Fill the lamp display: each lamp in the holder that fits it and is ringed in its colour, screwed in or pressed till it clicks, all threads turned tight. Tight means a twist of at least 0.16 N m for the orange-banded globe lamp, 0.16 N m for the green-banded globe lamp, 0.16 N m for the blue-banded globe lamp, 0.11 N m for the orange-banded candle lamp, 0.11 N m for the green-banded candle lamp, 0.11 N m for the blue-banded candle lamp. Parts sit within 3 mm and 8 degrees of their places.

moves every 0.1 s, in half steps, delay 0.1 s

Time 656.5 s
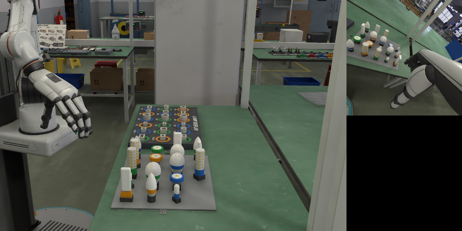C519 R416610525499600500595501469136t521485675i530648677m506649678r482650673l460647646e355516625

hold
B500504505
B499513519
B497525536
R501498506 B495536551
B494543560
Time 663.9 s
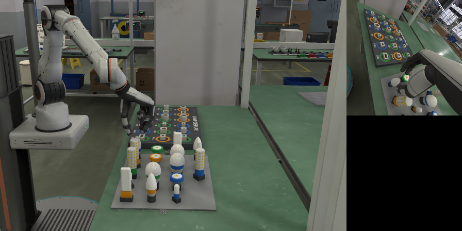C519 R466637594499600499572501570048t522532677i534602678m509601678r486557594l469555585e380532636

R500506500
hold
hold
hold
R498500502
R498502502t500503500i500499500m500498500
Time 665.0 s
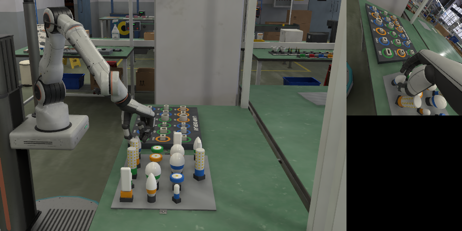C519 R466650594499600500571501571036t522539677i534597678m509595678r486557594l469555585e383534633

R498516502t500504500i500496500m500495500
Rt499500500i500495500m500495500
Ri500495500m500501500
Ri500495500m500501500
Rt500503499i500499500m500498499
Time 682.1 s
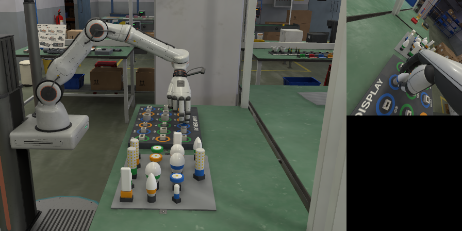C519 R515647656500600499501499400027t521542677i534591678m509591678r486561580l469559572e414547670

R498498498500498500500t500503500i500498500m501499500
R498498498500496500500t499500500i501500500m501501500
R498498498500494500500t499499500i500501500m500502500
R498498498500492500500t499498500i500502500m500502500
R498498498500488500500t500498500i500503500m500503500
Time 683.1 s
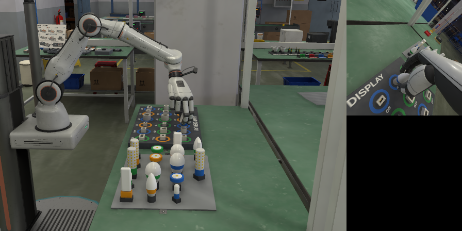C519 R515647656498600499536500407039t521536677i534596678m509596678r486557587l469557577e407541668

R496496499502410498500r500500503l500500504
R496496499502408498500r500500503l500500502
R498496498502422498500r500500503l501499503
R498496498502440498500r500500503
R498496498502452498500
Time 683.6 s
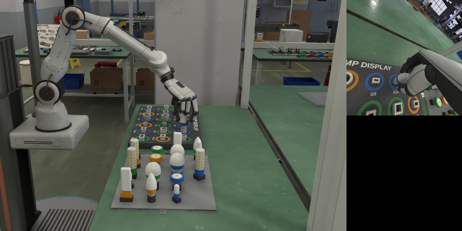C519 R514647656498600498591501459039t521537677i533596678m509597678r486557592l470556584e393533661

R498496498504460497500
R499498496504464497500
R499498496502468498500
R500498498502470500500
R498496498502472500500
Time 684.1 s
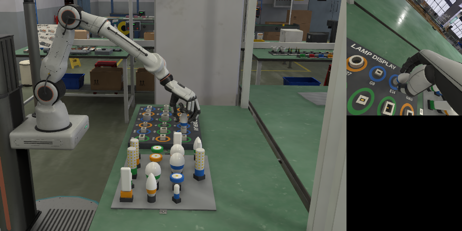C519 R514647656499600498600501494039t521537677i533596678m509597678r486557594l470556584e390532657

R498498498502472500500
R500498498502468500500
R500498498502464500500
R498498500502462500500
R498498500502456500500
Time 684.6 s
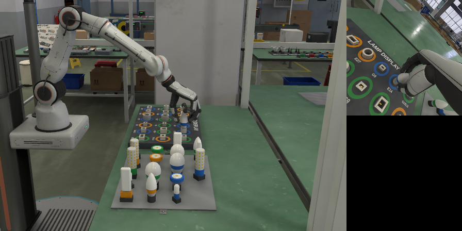C519 R514647656499600498597501524039t521537677i533596678m509597678r486557594l470556584e393533655

R500498500502448500500
R500498498502438500500
R498498498502426502500
R498498500502418502500
R500500498502412502500
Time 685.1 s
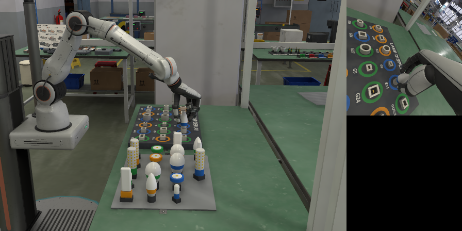C519 R514647656500600498568501573039t521537677i533596678m509597678r486557594l470556584e402538649

R498500498502410502500
R498500498503412504500
R498500498501420504500
R498502498501434504500
R498500498501454506500
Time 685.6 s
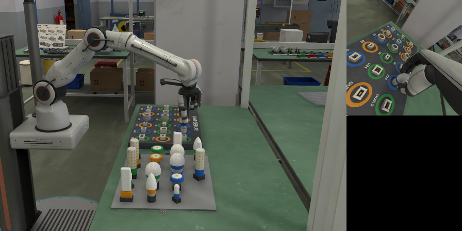C519 R515647656502600499496501600039t521537677i533596678m509597678r486557594l470556584e421553644

hold
R496500501499494504500
R496500501
hold
R498498498500504500500t500506500i500495500m500495500
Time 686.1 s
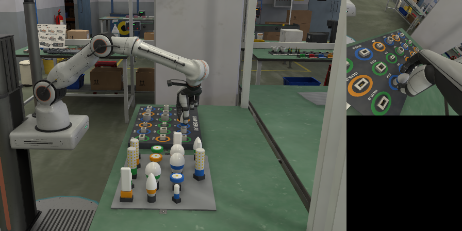C519 R515647656500600500481500598039t521537677i533596678m509597678r486557594l470556584e427560644

R498498498500506500500
R498498500500508500500t500506500i500495500m500495500
R498498500500510500500t500500499i500495500m500495500
R496498501500510500500i500499500m500495500
R498498500500512500500t500505499i500499499m500499499
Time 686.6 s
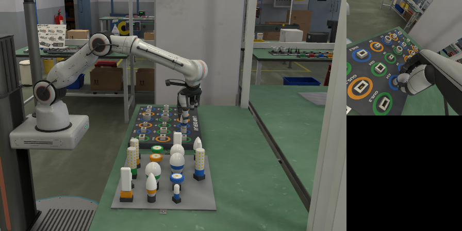C519 R515647656499600499487500599030t521539677i534590678m509590678r486557594l470556584e426559644

R498500498500516500500t501511498i500497499m500498498r500500497l500500498
R498498498500524498500t502514498i499496499m500497498r500500496l501500496
R498498500500540498500t502512498i499495499r500500496l501501496
R498498500500564500500t502512497m499495498r500500496l501501496
R496498501500582498500t502513497i499493498m499494498r500500496l501501497
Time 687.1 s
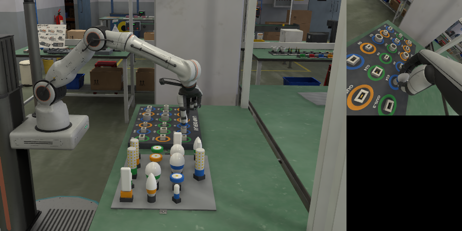C519 R515647656498600499521501598027t521542677i534590678m509591678r486557589l470557580e418550645

R496498501500592498500t502515496r500501496l500501497
R496498503499592496500m500494498r500501496l500501497
R496498501499586496500r500501496l500501497
R496498501499578496500r499501496l500501497
R498498502498566498500
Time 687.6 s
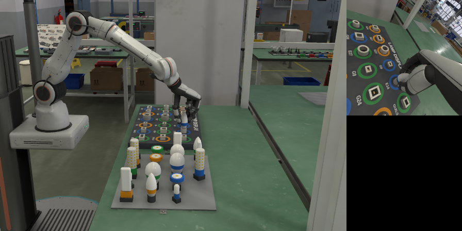C519 R514647656498600500582501558027t521542677i534590678m509590678r486558583l470558575e401538649

R498498502498556498500r499501497l500501498
R498498500498546498500
R498498500498542498500r500502498
R498498500498536498500
R498498502498532498500
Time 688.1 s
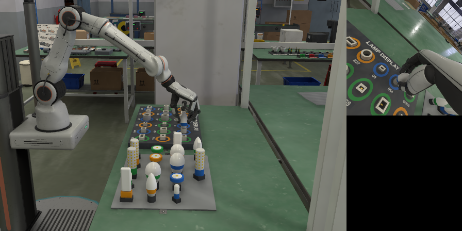C519 R514647656499600500599501514027t521542677i534590678m509590678r486560580l469559573e393533655

R498498502498530500500
R498498502498530500500
R498498500498530500500
R498498500498530500500
R498498500498534500500
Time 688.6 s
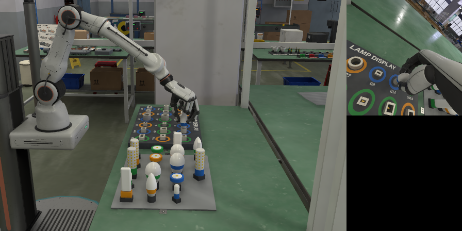C519 R514647656499600500599501485027t521542677i534590678m509590678r486560579l469559572e391532657

R498498500498538500500
R498498500498546500500
R498498500498556500500
R500498500498570500500
R500498500498584500500
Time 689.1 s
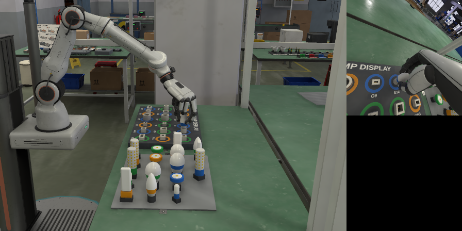C519 R514647656500600501583501444027t521542677i534591678m509590678r486560579l469559572e392533661

R500498500496594503500
R500498500496596503500
R500498500498586502500
R500498498498570502500
R498498500498548502500
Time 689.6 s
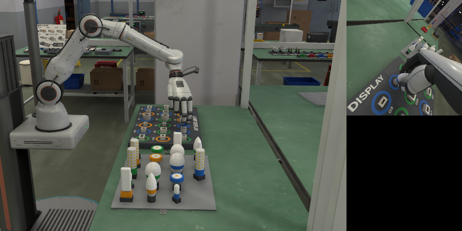C519 R515647656500600500516500401027t521542677i534590678m509590678r486560579l469559572e408542668

R498498500500522502500
R498498498500506502500
hold
hold
R498498498500498500500t501507499i499496499m500497499
R498498498500496500500t500499500i500499500m500499500
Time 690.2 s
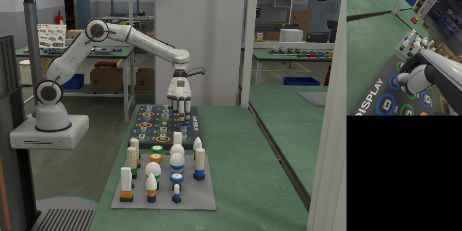C519 R515647656499600499500499400027t521542677i534591678m509590678r486560579l469559572e414547670

R498498498500494500500i500501500m500501500
R498498498500492500500t500499500i500502500m500502500
R498498500500486500500t500499500i500502500m500503500
R498498500500480500500t500498500i500503500m500503500
R498498498500468500500t500496500i500504500m500504500r500500504l501498503
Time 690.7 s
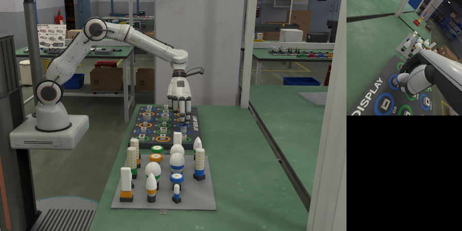C519 R515647656499600499508499400032t522540677i534593678m509593678r486560579l469559572e413546670

R498498498500454500500i500503500r500498505l501497505
R498496498502432500500r500497510l501497508
R498496498502414498500
R496496497502408498500r500500505l500500504
R496496499502410498500r500500503l500500503
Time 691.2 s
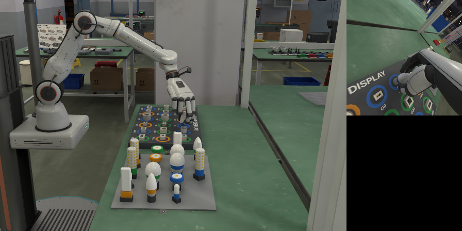C519 R515648656498600499557500418039t521536677i534597678m509597678r486557589l470556581e401537665

R498496498502424498500r500500503
R498496498502440498500l501500502
R498498498502452498500r500500502
R497496496502458498500
R499496496502464498500
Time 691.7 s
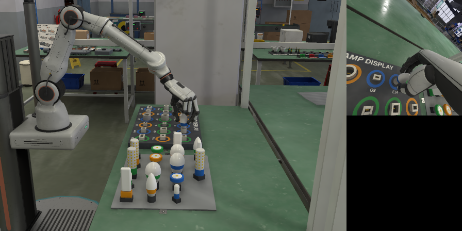C519 R514648656498600498596501471039t521536677i534597678m509597678r486557593l470556584e391533659

R499496496502468498500
R498498498502470500500
R498498498502470500500
R500498498502470500500
R500498498502468500500
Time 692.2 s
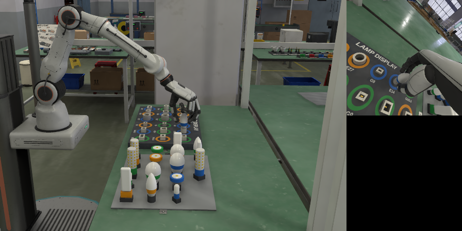C519 R514648656499600498600501501039t521536677i534597678m509597678r486557594l470556584e391533657

R500498500502466500500
R498498500504460499500
R498498498504454499500
R500496500502448500500
R500498500502440502500
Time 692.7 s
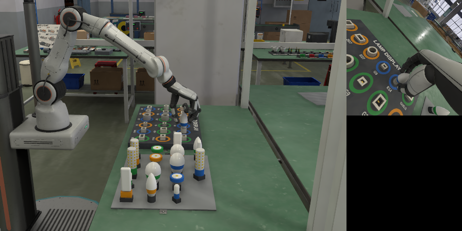C519 R514648656500600498593501536039t521536677i534597678m509597678r486557594l470556584e395534653

R500498500502430502500
R500498500502418502500
R498498498502412502500
R498500498502408502500
R498500498503410504500
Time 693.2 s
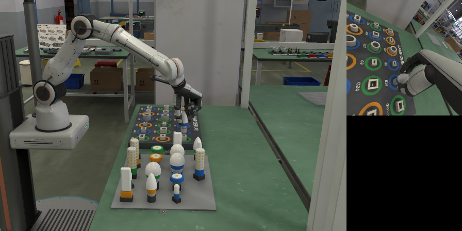C519 R515647656501600498548502588039t521536677i534597678m509597678r486557594l470556584e409543647

R500500500503418506500
R498500500503428504500
R498500500501442504500
R498498500501468504500
hold
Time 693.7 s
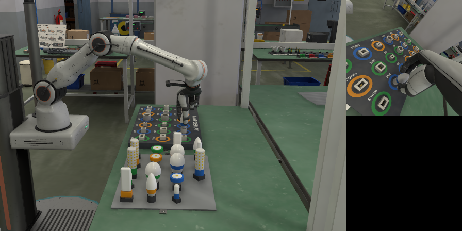C519 R515648656501600500479501598039t521536677i534597678m509597678r486557594l470556584e427560645

hold
hold
R498500500498504502500t500504500i500497500m500497500
R498500500498508500500t500506500i500494500m500495500
R498498500500510500500t500506500m500495500
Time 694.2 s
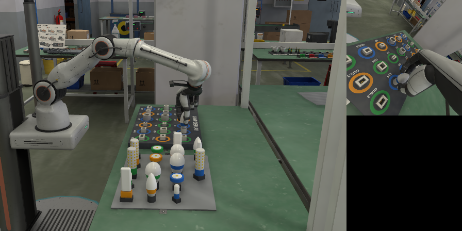C519 R515648656499600499475500597038t522537677i534596678m509596678r486557594l470556584e429562645

R498496498500510500500t500501500i500494500m500495500
R498498500500512500500i500494500m500495500
R496498501500514500500t500503499i500499499m500499499
R498498498500522498500t501513497i499497498m500497498r500500498l500500499
R498498498500532498500t502522494i498493497m500493496r500500496l500500496
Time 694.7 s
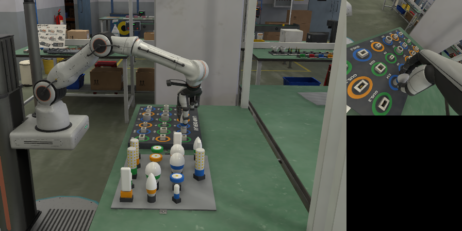C519 R514648656499600499486501599029t521539677i534589678m509590678r486557594l470556584e426559644

R498496500502552498500t503526493i498488497m499489496r500500496l501501496
R498496500502574498500r500500496l501501496
R496496501500588498500t503524493r500500496l501501497
R496498501500594498500m500490496r500500496l501501497
R496498501499590496500r500501496l500501497
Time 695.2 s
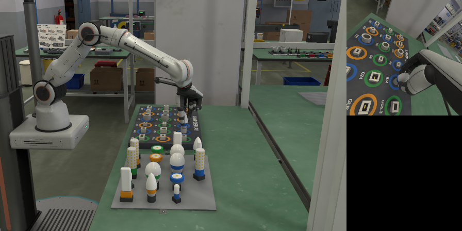C519 R514648656498600499540501592026t521542677i534589678m508589677r486557588l470557579e413546646

R496498501497584496500r500501496l500501497
R496496503498574498500
R498496502498564498500r499501496l500501497
R498498500498552498500
R496498501498546498500
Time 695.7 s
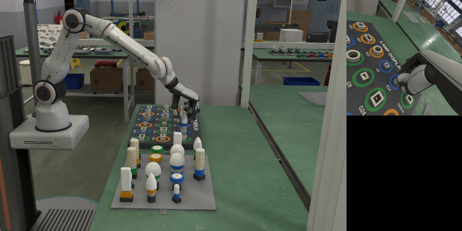C519 R514648656498600500591502541026t520542677i534589678m508589677r486558582l470559574e397535652

R498498500498540498500r500502499
R498498500498536498500
R498498502496532499500
R498498500498530500500
R498498500498530500500
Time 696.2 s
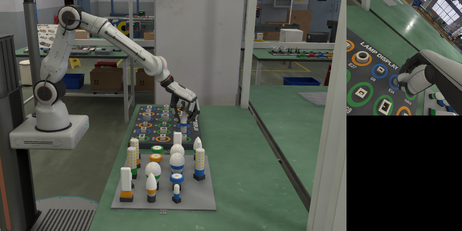C519 R514648656499600500600501504026t521542677i534589678m508589677r486560580l469559573e391533656

R498498500498528500500
R498498500498530500500
R498498500498534500500
R498498500498540500500
R498498500498548502500
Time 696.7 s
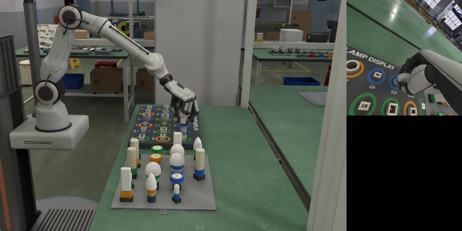C519 R514648656500600500596500471026t520542677i534589678m508589677r486560580l469559573e391533659

R498498500498552502500
R498498500498558500500
R498496500498562500500
R498498500498554502500t505523493i497488496r499501499l500500499
R498498500498546502500
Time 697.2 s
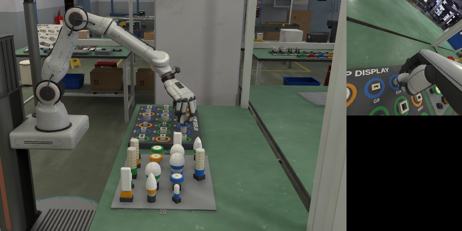C519 R515648656500600500569500428026t519543676i534589678m509590678r486560580l469559573e397536664

R498496500498542502500
R498496498498542502500
R498498498498542502500
R498496498500540502500t508523493
R496496499500542502500
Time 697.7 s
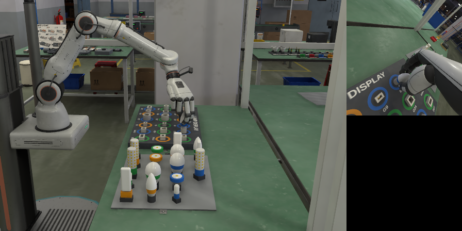C519 R515648656500600499540499408025t517543676i534589678m509590678r485561579l469559572e404540667

R498498498500500500500t512523493
hold
hold
hold
hold
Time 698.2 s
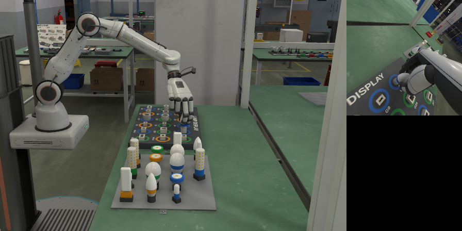C519 R515648656500600499533499406025t518543676i534589678m508589677r485561579l469559572e406541668

hold
R500500500t505511498i499494499m500496499
R500502500t500499500i500501500m500501500
hold
Rt501499500i500502500m500502500
Rt501499500i500502500m500502500
Rt501497500i500503500m500503500
Rt502495500i500505500m500505500r500499502l500499502
R498496498t503498500i499502500m500502500r501495505l501497508
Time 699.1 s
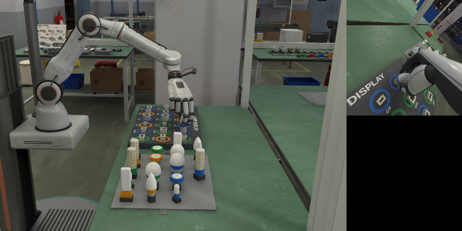C519 R515648656500600499533499405032t518539677i534593678m508593677r485561579l469559572e407541668

R498478498t502495500i499506500m500506500r500497509l501498505
R499454496500498500500t502495500i500506500m501506500r500499505l502497505
R502432484500488500500r500500503l501498504
R504424471500478500500r500499504l501498504
R505434459500470500500l501500503
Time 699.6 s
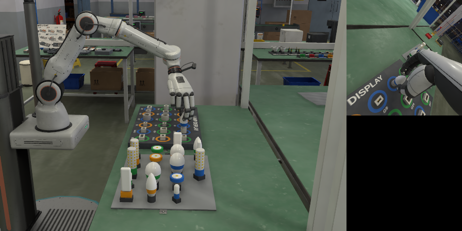C519 R515640655500600499536499407048t521532677i534601678m509601678r486557588l470555580e403539667

R506456455500466500500r500500503
R508476455502464500500r500500503l500501502
R508482455502464498500r500501502
R506490455500464498500r500501502
R508492455500464498500
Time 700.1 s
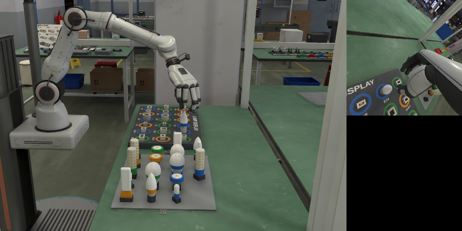C519 R518629644499600500563501423049t521531677i534602678m509601678r486557593l469555584e394534660

R508498455500464500500
R508498453502464498500
R506502455502464498500
R506504455500464498500
R508504455500466498500
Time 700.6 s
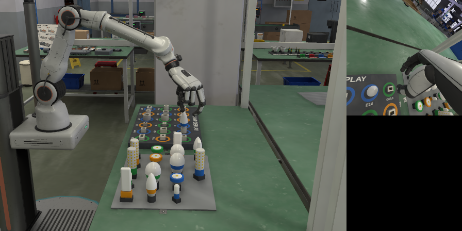C519 R520629632498600500586501449049t521531677i534602678m509601678r486557594l469555584e391533655

R508504453502466498500
R508504455502466498500
R508504453502464498500
R506504455502464500500
R508504455502464500500
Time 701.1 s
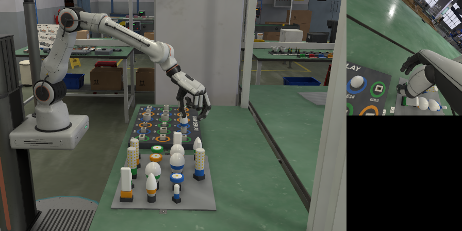C519 R523631619498600499598501480049t521531677i534602678m509601678r486557594l469555584e395535648

R508506457502464498500
R506506457500466498500
R506506455500464498500
R508508455502464500500
R508510455502464500500
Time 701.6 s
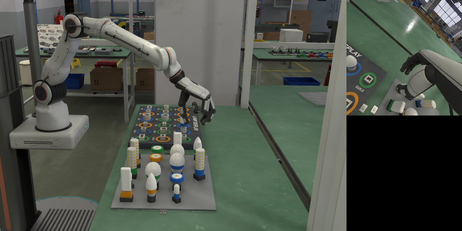C519 R525632607499600499599501514049t521531677i534602678m509601678r486557594l469555584e402540639

R508512457502464500500
R507514461500468500500
R505518465500474500500
R503520475500480500500
R502522484502488500500
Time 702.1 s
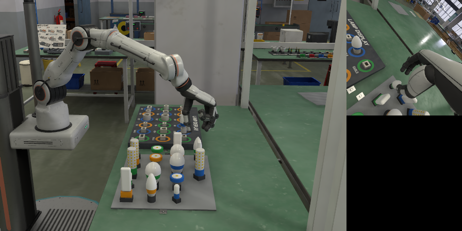C519 R528636596499600499590502544049t521531677i534602678m509601678r486557594l469555584e413552627

R499514494500494498500
R498504498
R498496502500500500500
hold
hold
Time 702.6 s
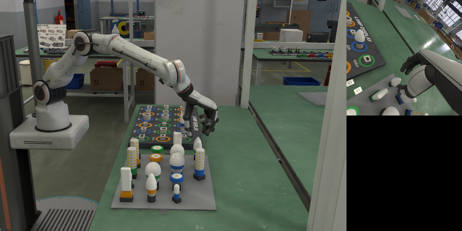C519 R528639594499600500587501550049t521531677i534602678m509601678r486557594l469555584e415555625

hold
hold
R498496500
hold
R500496502
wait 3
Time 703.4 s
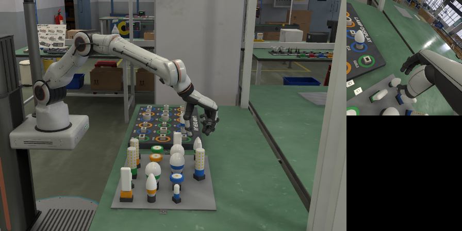C519 R529639594499600500587501550049t521531677i534602678m509601678r486557594l469555584e415556625

R494528501t500505500i500495500m500496500
R492558499498500498500
R494568501t500505500i500495500m500496500
R496554501t500504500i500495500m500496500
R498532500t500504500i500495500m500496500
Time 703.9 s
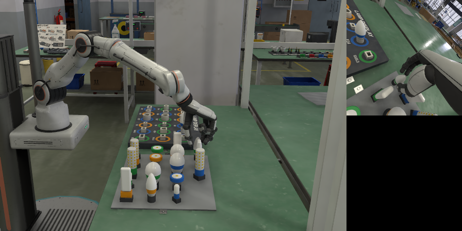C519 R528650594499600499587501550038t521537677i534596678m509597678r486557594l469555584e416557624

R498512502t500504500i500494500m500496500
R498500502t500504500i500494500m500496500
Rt499500500i500498500m500496500
Rt500499500i499500500m500496501
Rt500501499i499498499m499500500
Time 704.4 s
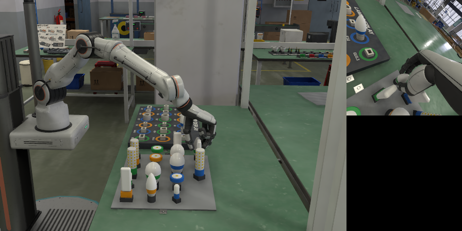C519 R528654594499600499587501550030t521539677i534590678m509590678r486557594l469555584e417558624

Rt501508499i499495499m500499499r500500499l501500499
Rt501513497i499493498m500497498r500500496l501501496
R498496500m500496498
R498480500i499493498r500500496l501501496
R498460500r500500496l501501496
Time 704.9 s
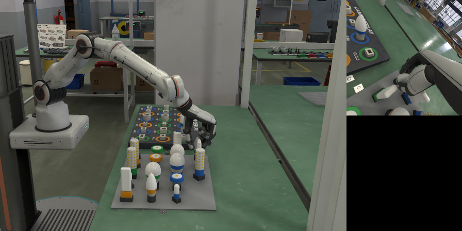C519 R528653594499600499587501550027t521541676i534589678m509590677r486557590l470556580e416557624

R498430500t501511497i499492498m500495498r500500496
R498408502t501512497r500501496l500501497
R498394502t502513497r500501496l500501497
R499390504t502514497i499491498m500494498r499501496l500501497
R496390515500496500500t502515497r499501496l500501497
